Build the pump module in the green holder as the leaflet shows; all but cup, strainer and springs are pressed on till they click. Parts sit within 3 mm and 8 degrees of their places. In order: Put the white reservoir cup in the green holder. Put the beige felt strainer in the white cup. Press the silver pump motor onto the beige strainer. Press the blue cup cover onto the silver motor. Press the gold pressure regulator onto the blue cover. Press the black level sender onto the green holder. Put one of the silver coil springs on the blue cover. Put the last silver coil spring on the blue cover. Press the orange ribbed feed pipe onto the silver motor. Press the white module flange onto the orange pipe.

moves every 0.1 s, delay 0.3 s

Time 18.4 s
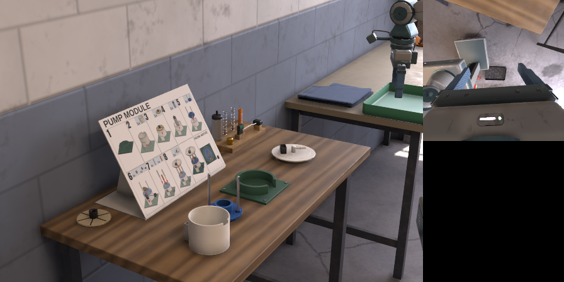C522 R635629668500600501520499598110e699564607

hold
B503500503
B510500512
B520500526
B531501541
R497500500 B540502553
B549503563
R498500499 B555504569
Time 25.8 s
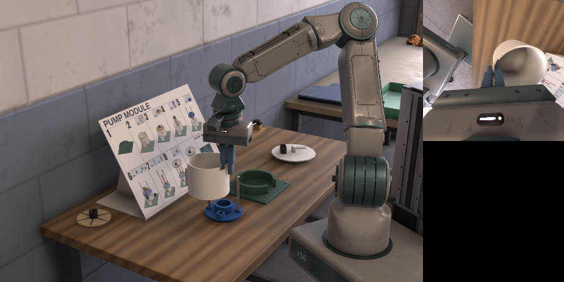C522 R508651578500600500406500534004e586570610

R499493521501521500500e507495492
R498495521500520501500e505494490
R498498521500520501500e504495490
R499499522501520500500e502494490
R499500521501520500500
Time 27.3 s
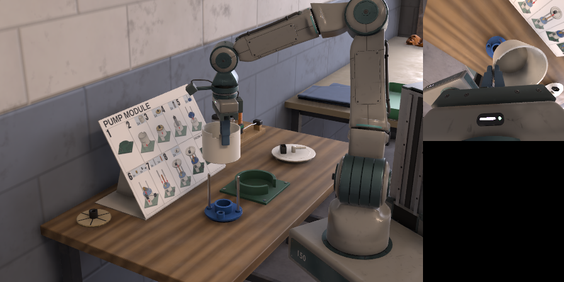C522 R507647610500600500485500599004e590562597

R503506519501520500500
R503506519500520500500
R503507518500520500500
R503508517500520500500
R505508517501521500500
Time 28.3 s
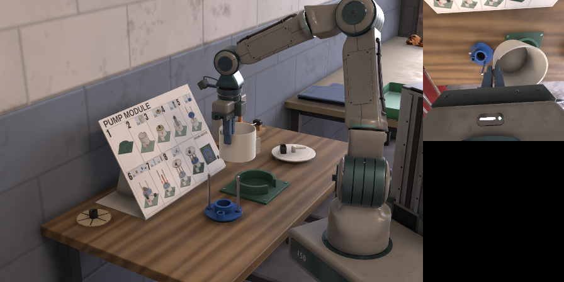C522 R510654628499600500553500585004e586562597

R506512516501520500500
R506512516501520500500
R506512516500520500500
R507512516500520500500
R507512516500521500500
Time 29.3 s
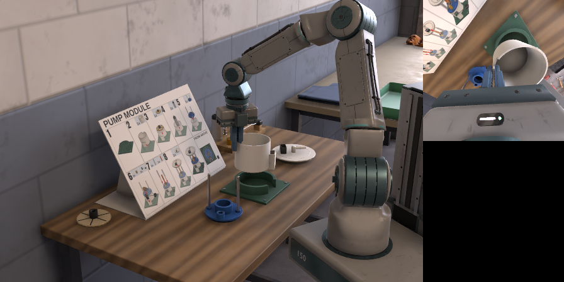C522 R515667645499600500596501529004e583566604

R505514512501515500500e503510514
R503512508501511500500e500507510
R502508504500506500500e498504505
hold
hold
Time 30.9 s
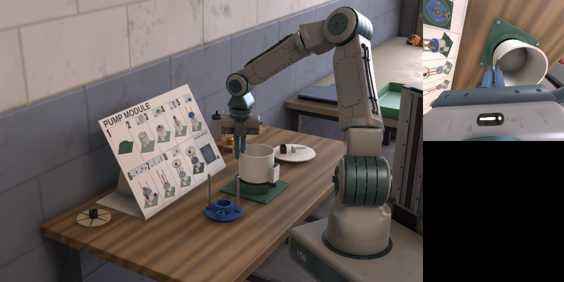C522 R518677653499600500600501494004e584573614

R500505500
R500506500
R500506500
R500506500
R500506500
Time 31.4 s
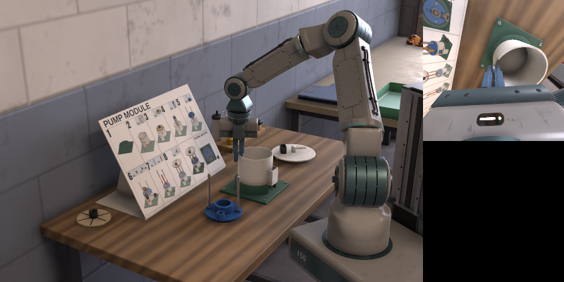C522 R517679654499600500600501493004e584576617

R500505500
R500505500
R499505500
R499506500
R499505500
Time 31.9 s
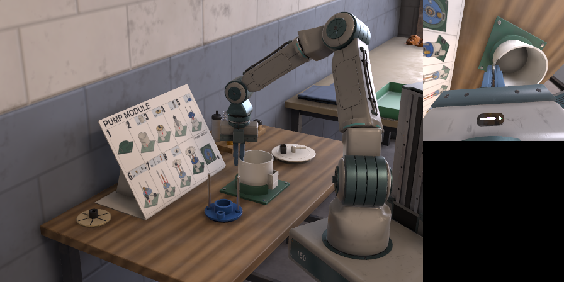C522 R517682654500600500600500492004e584577619

R500506500
R500506500500500500500
R500506500e503506506
R500507500e504508508
R500500500e499499499
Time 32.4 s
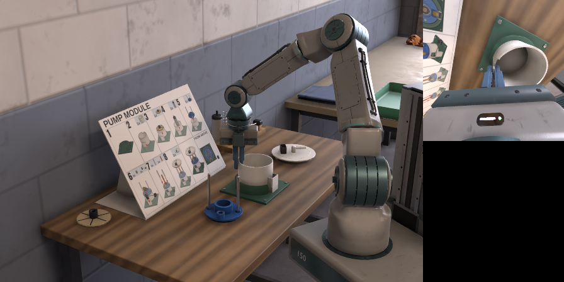C522 R517685654500600500600500493004e583578620

hold
hold
hold
hold
hold
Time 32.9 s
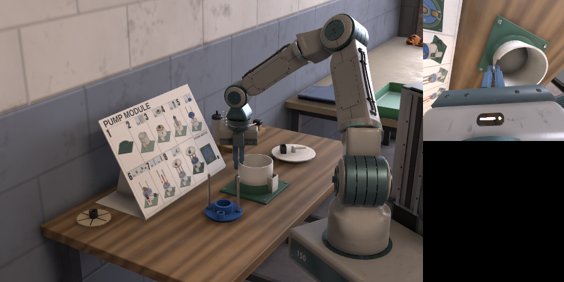C522 R517685654500600500600500492004e583578620

R500499500500500500518
hold
R500499500
hold
hold
hold
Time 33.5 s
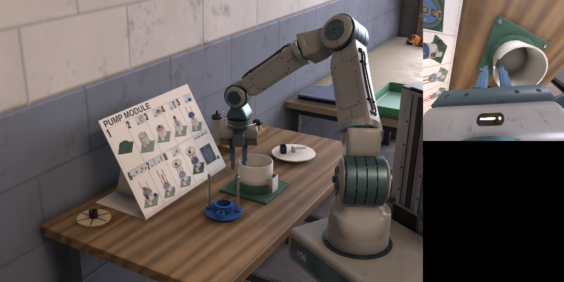C522 R517685654500600500600500493022e583578620

hold
R500493500
R500485500
R499477499
R497475498500500500503
R489477491500502500500
R480483482500504500500
R468487471500505500500
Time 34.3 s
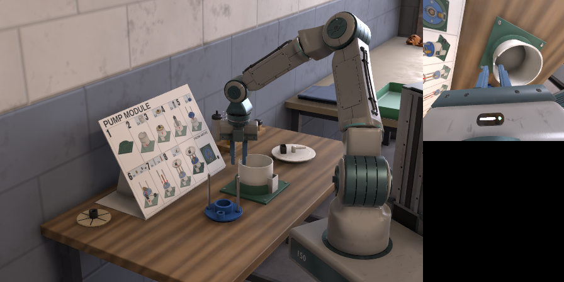C522 R517680653500600500600500493022e584576618

R461489464500506500506
R457490460500507500500
R456491459500507500504
R455493460500507500500
R455493461500507500503
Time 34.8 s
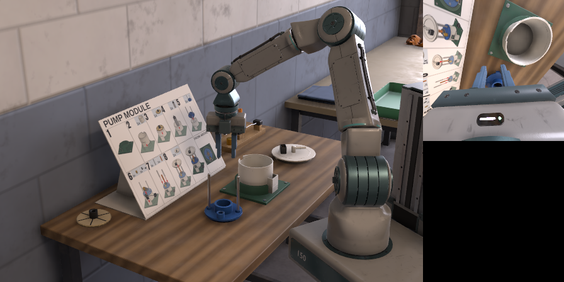C522 R506671643500600500599500486031e578572613

R454493461500508501500
R453493462500508501504
R452494464500507500500
R451494466500507500504e463515499
R449494469500508500500e461518499
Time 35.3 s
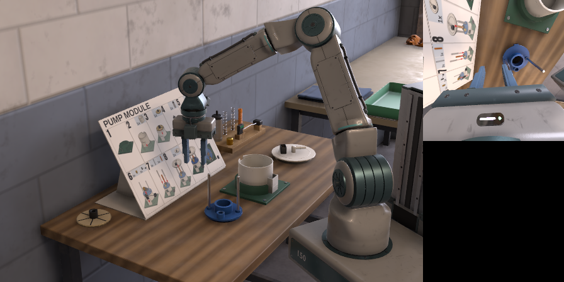C522 R483667623500600500596500473038e563572608

R448494472500508501505e459521497
R445495476500508501500e456527498
R444495481500508501504e454532496
R442495490500508500500e450538494
R441497498500508500503e448544489
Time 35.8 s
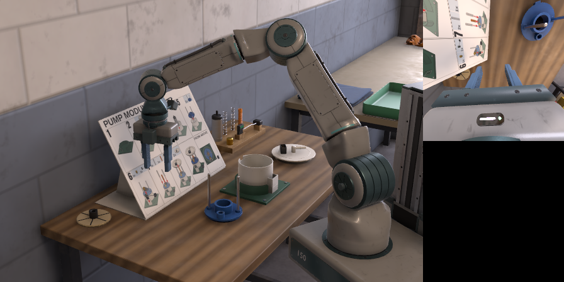C522 R458664606500600500592500460051e543580606

R443503507500507501500e449548485
R449512513501506501500e452554482
R460527514501505501500e460553484
R470543511501504501500
R481551508
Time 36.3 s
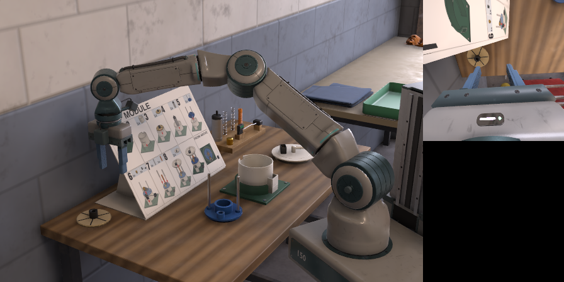C522 R430663602500600499585499448058e518600602

R489549505501501501500
R495538503
R498525501500500500500
R500512501
hold
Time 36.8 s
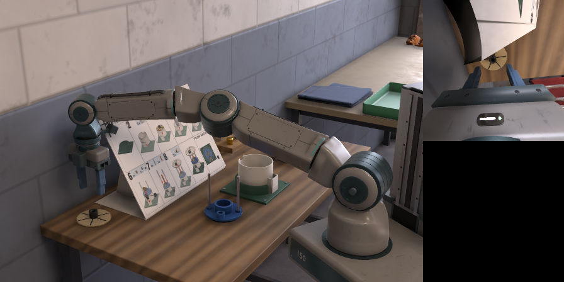C522 R416682606500600500582500442058e504622597

hold
hold
hold
R500503499500502500500
R501507499500504500500
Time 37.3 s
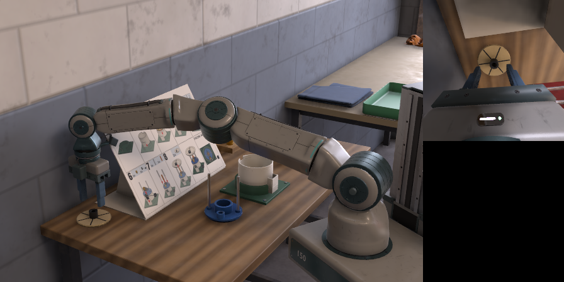C522 R415689607500600500582500442058e503625597

R501516499500507500500
R501523500500508500500
R500523500500506500500
R500518499
hold
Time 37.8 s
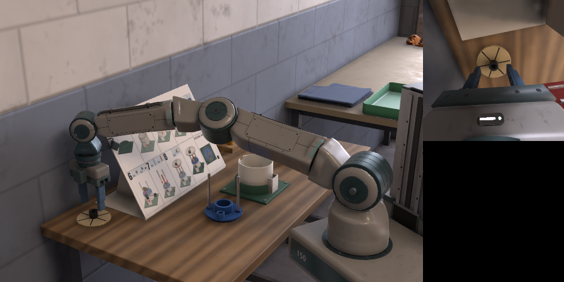C522 R416693606500600500578500437058e503626598

R500503500
hold
hold
hold
R500500499500500500460
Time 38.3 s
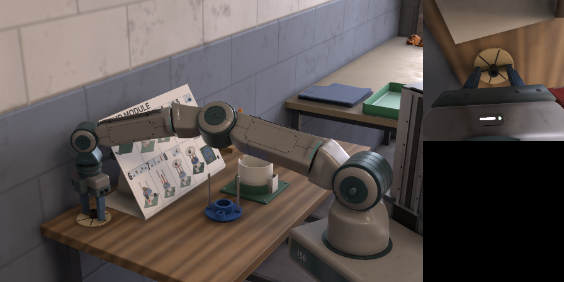C522 R416699606500600500575500434058e503629598

R500500500500500500460
R500500500500500500468
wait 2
R501500500500500500492
hold
R500500500e500496497
Re499494494
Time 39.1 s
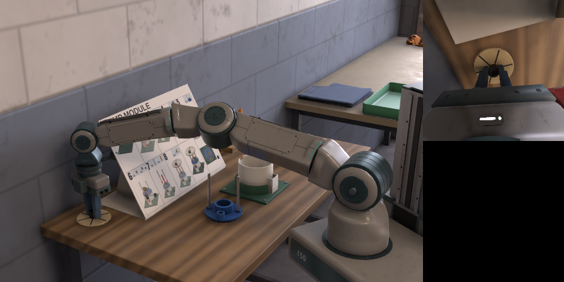C522 R415699606500600500575500434023e503629598

R500498500
R500492500e500491494
R500482500
R500467500
R501455499500499500500
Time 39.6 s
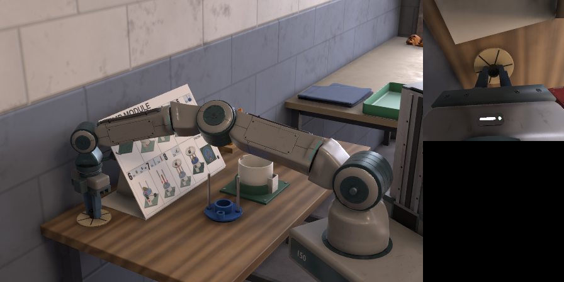C522 R416699606500600500575500434023e502628597

R504446498
R507442497500498500500
R510441496500496500500
R514443494500494500500
R520445492500493500500
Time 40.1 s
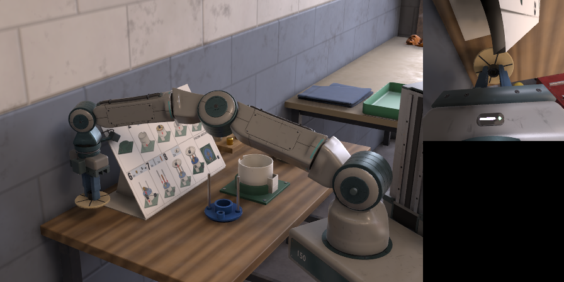C522 R416682606500600500576500435023e504619595

R526448490500491500500
R532452488499489499500
R536457486499486499500e536456504
R542461487500484499500
R546464489500483500500
